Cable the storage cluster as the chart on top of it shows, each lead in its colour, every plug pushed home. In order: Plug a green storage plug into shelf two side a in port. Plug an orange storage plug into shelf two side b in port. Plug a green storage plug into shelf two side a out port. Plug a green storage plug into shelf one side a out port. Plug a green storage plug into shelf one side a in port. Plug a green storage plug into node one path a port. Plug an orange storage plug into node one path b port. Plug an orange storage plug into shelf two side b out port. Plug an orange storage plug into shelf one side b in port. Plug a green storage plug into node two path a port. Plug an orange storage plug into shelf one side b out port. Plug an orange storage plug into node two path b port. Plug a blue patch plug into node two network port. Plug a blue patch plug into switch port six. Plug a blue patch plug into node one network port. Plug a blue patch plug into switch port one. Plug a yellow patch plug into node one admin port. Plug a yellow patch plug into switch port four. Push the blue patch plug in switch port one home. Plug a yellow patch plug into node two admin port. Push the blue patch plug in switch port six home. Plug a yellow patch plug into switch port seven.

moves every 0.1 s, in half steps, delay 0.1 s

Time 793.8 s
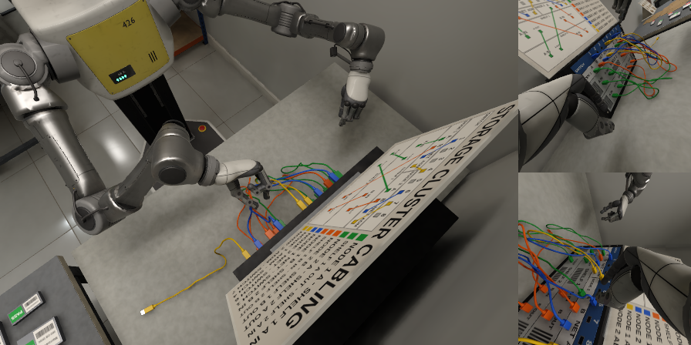C568 R500665295545571447576500565009t516533634i517568636m507547580r489543571e391680295 L564692374492597476511525596014t515471634i517429636m507453580r489457571e522681473

R520516472
R510508486
hold
R496498500
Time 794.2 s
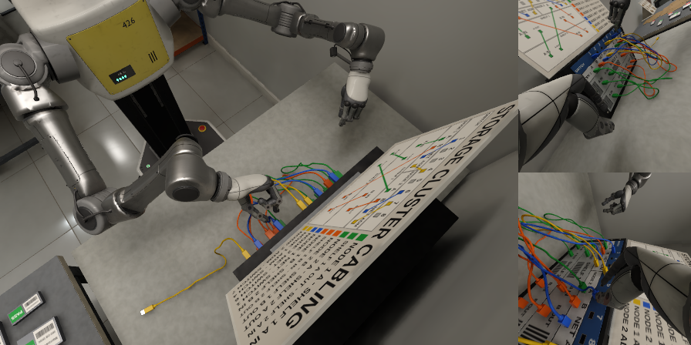C568 R504668290546571447576500565009t516533634i517568636m507547580r489543571e392679295 L564692374492597476511525596014t515471634i517429636m507453580r489457571e522681473

hold
hold
hold
R504504492
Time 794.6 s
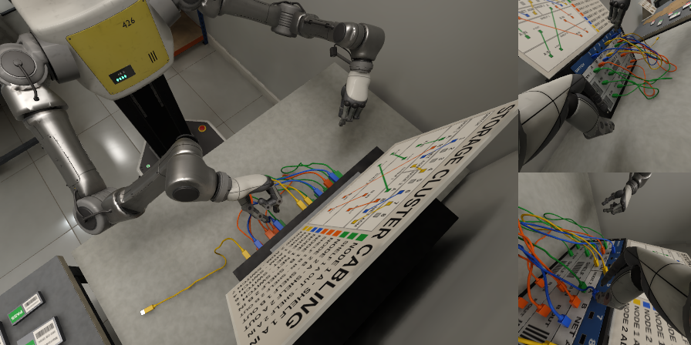C568 R504668290546571447576500565009t516533634i517568636m507547580r489543571e392680295 L564692374492597476511525596014t515471634i517429636m507453580r489457571e522681473

R510510486498502500500
R512514484
R510514482
R510512484500500498500
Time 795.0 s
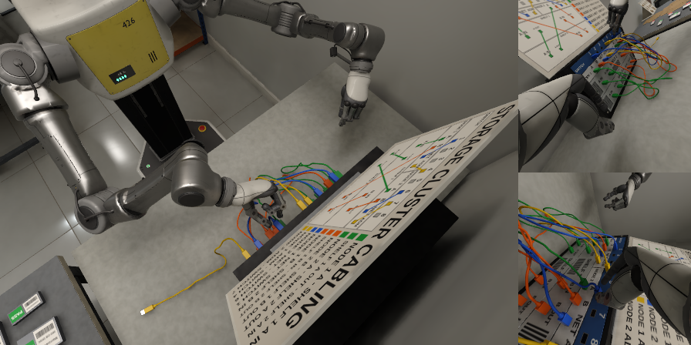C568 R506671287545571446577501564009t516533634i517568636m507547580r489543571e393680296 L564692374492597476511525596014t515471634i517429636m507453580r489457571e522681473

R510510486
R504506492
hold
R496498500
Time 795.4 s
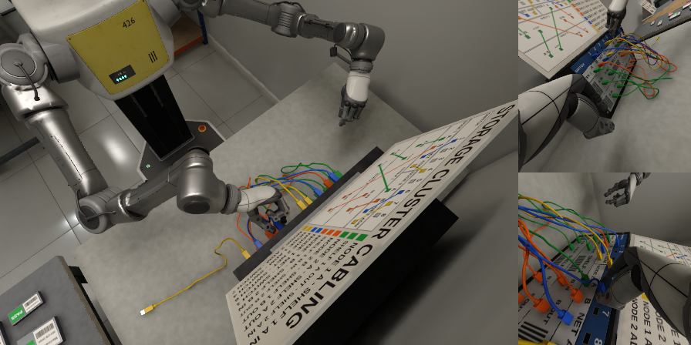C568 R508673284546571446577500564009t516533634i517568636m507547580r489543571e393680296 L564692374492597476511525596014t515471634i517429636m507453580r489457571e522681473

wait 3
Rt500503500i500496500
Rt501505500i501494500
Ri501494500
Rt501505500i501494500
